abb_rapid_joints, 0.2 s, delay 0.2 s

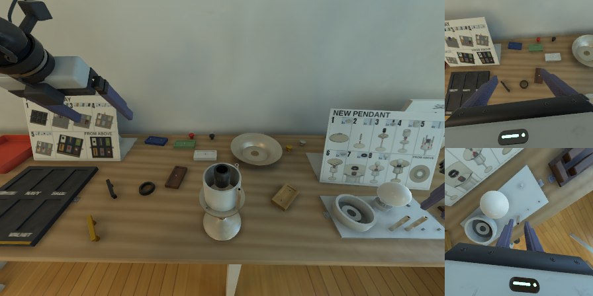R joints 108 84 -110 78 -87 88 40, 396 -599 122, -1 0 -100, -72 -69 0, 30. L joints 129 62 -104 111 -95 82 54, 533 312 342, 57 6 -82, 10 -99 0, 120. Torso joints 398. Base. Head 0 39. Camera 156 0 538, 78 0 -63, 0 -100 0
T_ROB_R: MoveAbsJ [107.5,83.8,-110.2,77.8,-87.4,88.1,39.8], vmax, fine, tool0;
T_ROB_R: g_MoveTo 30.1;
T_ROB_L: MoveAbsJ [128.7,61.7,-104.2,110.6,-94.5,81.7,54.0], vmax, fine, tool0;
T_ROB_L: g_MoveTo 120.4;
Set_torso [397.9];
Set_base [0.0,0.0,0.0];
Set_head [0.0,39.0];

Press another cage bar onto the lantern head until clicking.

T_ROB_R: MoveAbsJ [105.0,84.1,-111.0,78.7,-87.3,84.3,40.0], vmax, fine, tool0;
T_ROB_L: MoveAbsJ [128.7,61.7,-104.2,110.5,-94.5,81.7,54.0], vmax, fine, tool0;
Set_base [0.1,0.1,0.0];
